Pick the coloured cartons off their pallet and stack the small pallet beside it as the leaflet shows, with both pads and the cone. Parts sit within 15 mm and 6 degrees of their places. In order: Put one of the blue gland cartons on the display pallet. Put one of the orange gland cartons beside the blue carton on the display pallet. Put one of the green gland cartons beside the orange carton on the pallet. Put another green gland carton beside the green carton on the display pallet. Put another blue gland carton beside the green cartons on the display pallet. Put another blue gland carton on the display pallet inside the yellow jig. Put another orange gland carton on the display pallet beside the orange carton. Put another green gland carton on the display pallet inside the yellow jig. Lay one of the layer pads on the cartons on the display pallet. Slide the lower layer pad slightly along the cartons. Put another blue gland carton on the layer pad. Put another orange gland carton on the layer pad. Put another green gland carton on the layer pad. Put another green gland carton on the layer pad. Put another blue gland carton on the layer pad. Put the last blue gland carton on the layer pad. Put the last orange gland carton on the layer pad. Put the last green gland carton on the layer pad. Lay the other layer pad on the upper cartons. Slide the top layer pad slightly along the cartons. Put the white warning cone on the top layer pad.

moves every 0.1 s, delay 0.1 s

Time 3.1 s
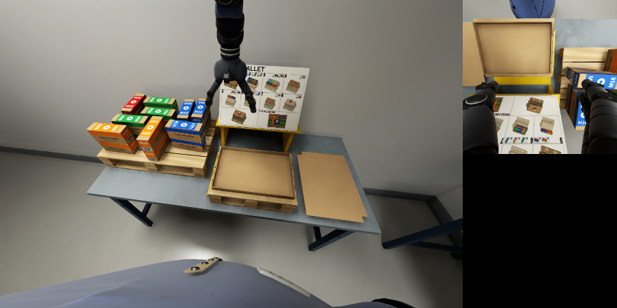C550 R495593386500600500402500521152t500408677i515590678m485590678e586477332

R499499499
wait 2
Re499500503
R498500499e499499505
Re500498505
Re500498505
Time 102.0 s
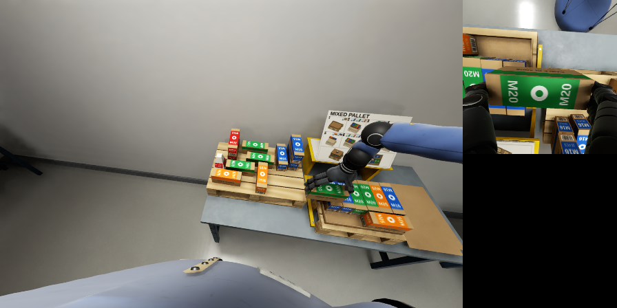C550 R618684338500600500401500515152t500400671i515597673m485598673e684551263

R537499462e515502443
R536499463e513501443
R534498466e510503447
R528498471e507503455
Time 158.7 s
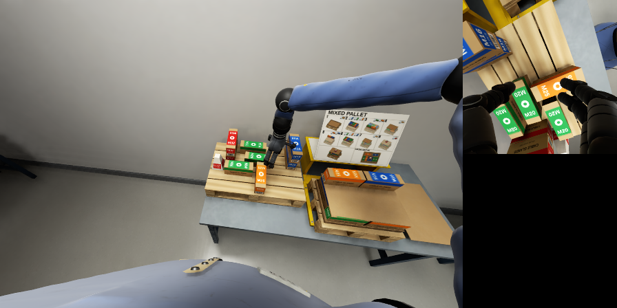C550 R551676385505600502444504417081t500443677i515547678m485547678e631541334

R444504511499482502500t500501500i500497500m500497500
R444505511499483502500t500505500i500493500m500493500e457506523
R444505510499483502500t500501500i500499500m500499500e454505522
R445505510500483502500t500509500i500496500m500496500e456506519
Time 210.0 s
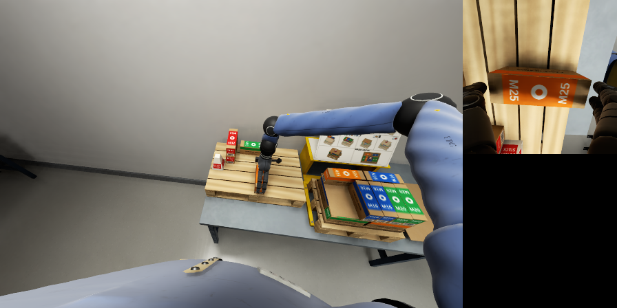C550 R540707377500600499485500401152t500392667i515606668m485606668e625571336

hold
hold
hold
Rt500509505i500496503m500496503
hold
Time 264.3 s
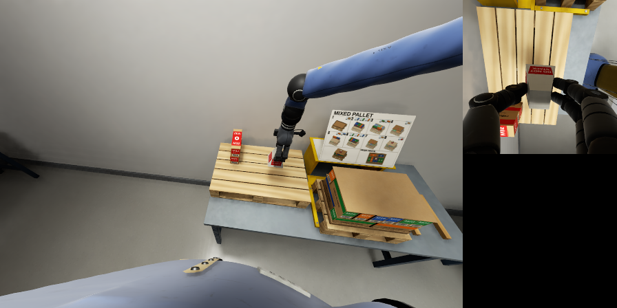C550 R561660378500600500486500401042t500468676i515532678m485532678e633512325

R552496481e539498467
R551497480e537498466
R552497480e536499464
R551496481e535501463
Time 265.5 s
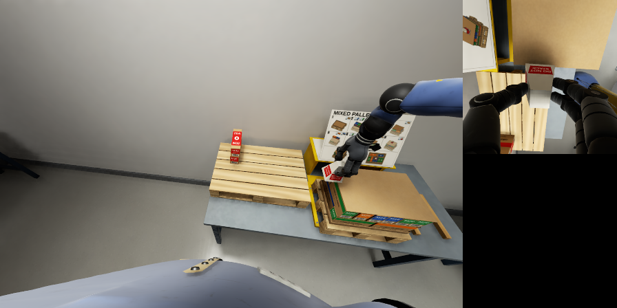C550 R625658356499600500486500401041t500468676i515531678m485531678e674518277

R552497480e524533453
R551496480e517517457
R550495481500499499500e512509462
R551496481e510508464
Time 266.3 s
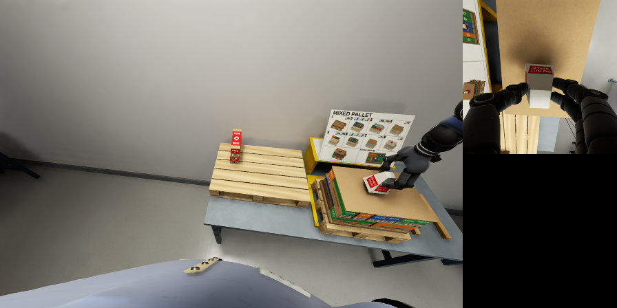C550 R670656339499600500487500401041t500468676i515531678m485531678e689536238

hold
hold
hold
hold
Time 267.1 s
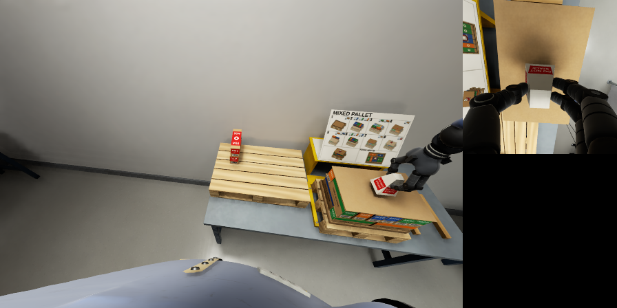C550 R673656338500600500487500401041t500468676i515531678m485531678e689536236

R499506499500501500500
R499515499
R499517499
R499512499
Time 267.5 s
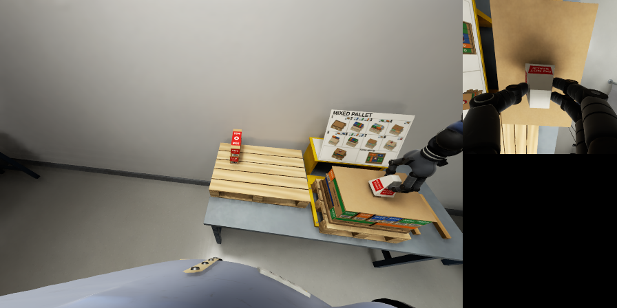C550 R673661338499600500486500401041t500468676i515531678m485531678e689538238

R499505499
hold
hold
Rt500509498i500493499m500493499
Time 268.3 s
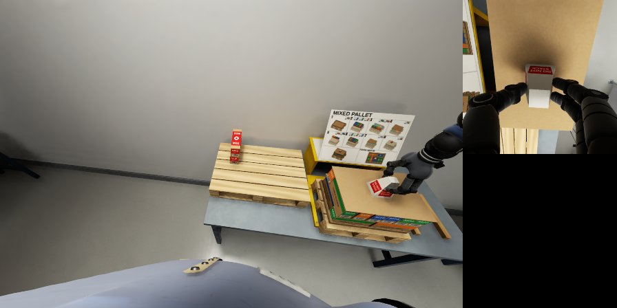C550 R673663338499600500486500401046t500465677i515533678m485533678e689538238

R498495499t500493500i500508500m500508500
R498484499t500484500i500515500m500516500
R498471499t500478500i500522500m500522500
R494459498t500475500i500525500m500525500
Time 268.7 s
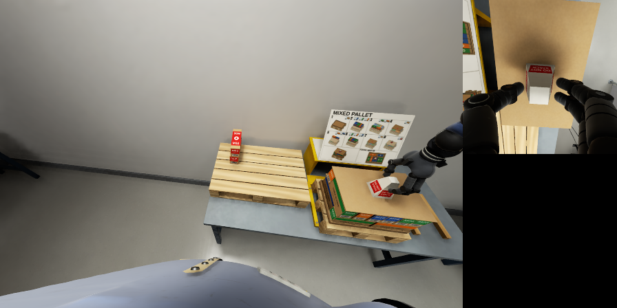C550 R673657338500600500486500401074t500450677i515547678m485547678e689537236

R487454496
R471462492
R457475488e499492499
R451483485
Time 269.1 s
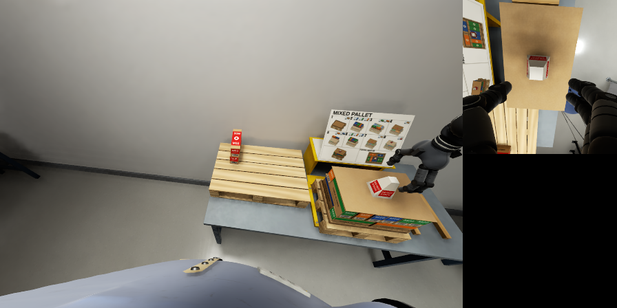C550 R663642335500600501486501401109t500433677i515565678m485565678e689535233

R451485485
R457488487
R467490490
R481494494
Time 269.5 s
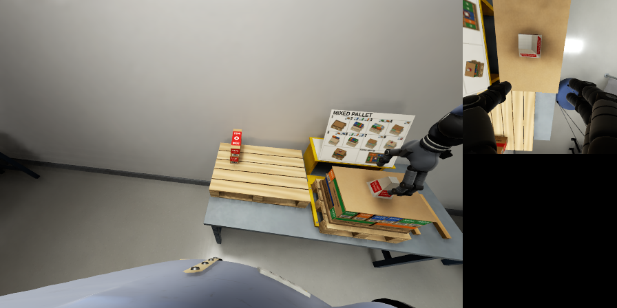C550 R646637330500600501486501401109t500433677i515565678m485565678e689533234

R492498497
hold
hold
R498498499
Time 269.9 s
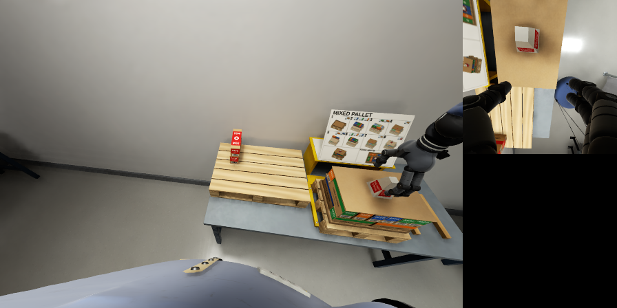C550 R644637330500600500486500401109t500433677i515565678m485565678e689533234

hold
R497498499
R497498499
hold
hold
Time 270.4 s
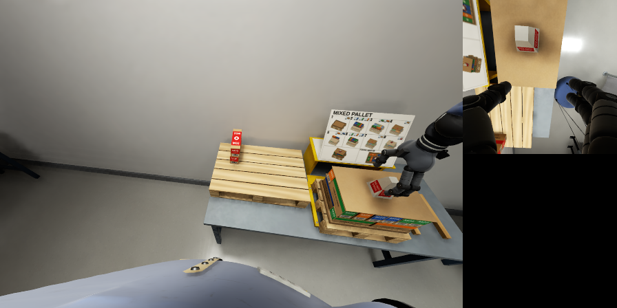C550 R644637329500600500486500401109t500433677i515565678m485565678e689532234

hold
hold
hold
hold
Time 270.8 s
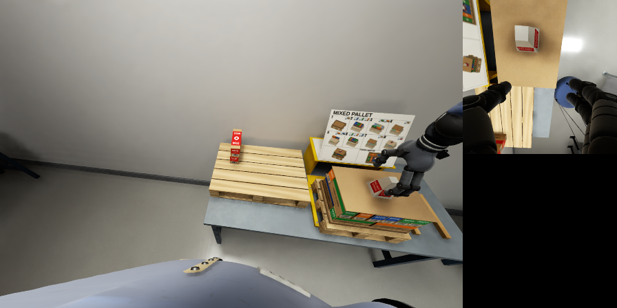C550 R644637329500600500486500401109t500433677i515565678m485565678e689532234

hold
hold
hold
hold
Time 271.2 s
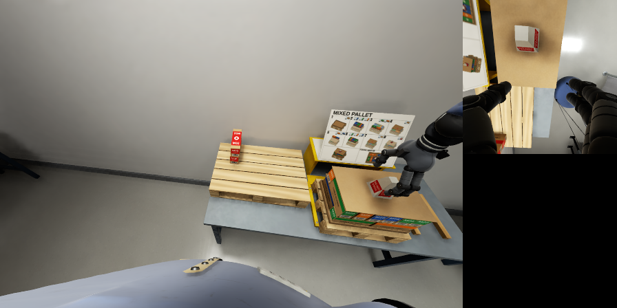C550 R644637329500600500486500401109t500433677i515565678m485565678e689532234

done
